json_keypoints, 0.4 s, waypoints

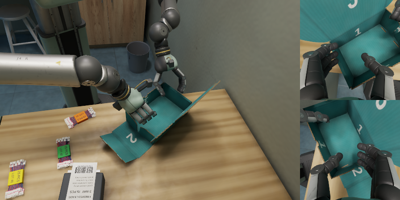R 553 26 910, 22 51 -83, 96 -25 11, 35, tips 0 -27 145, 23 26 146, 0 26 146, -23 26 147. L 535 177 913, 64 -13 -75, -42 -88 -20, 57, tips 0 38 145, 23 -37 146, 0 -37 147, -23 -37 147. Base. Camera 868 -277 1515, -44 45 -77, 63 77 9
{"right": {"points": [526.2, -35.1, 1010.2, 526.3, 32.4, 907.2, 579.4, 18.7, 913.1], "thumb": [0.0, -27.1, 144.9], "index": [23.0, 26.0, 146.2], "middle": [0.0, 25.8, 146.4], "ring": [-23.0, 25.6, 146.7]}, "left": {"points": [458.0, 193.2, 1003.4, 518.7, 143.1, 905.0, 551.3, 211.0, 920.6], "thumb": [0.0, 37.6, 144.9], "index": [23.0, -36.7, 146.4], "middle": [0.0, -37.0, 146.8], "ring": [-23.0, -36.9, 146.6]}, "base": [0.0, 0.0, 0.000]}

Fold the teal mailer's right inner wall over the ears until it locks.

{"right": {"points": [474.9, -97.3, 1024.0, 508.3, -34.4, 923.4, 549.9, -71.6, 929.6], "thumb": [0.0, -28.0, 145.1], "index": [23.0, 26.3, 146.2], "middle": [0.0, 26.3, 146.4], "ring": [-23.0, 25.5, 146.6]}, "left": {"points": [486.1, 188.5, 999.9, 510.8, 122.2, 895.1, 571.9, 171.9, 908.5], "thumb": [0.0, 39.3, 144.9], "index": [23.0, -37.8, 146.4], "middle": [0.0, -38.1, 146.9], "ring": [-23.0, -37.1, 146.6]}, "base": [0.0, 0.1, 0.000]}
